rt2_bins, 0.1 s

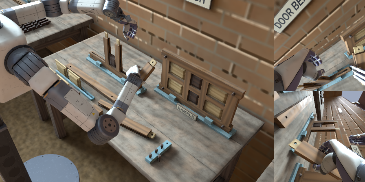R 620 -226 157, 75 0 -66, 14 98 17, 44, tips 15 16 124, 21 75 125, 4 75 125, -12 74 121, -28 90 109. L 669 -93 339, 0 0 -100, -100 0 0, 20, tips 15 -30 124, 21 -64 125, 4 -64 125, -13 -65 122, -28 -66 109. Base. Camera -209 -1052 1098, 52 54 -66, 72 -69 1

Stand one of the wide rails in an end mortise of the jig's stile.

0 129 136 133 122 116 132 177 128 128 128 128 128 128 128 128 128 128 128 128 128 128 128 128 128 128 128 128 128 204 128 128 128 128 128 128 128 128 128 128 128 128 128 128 128 128 128 128
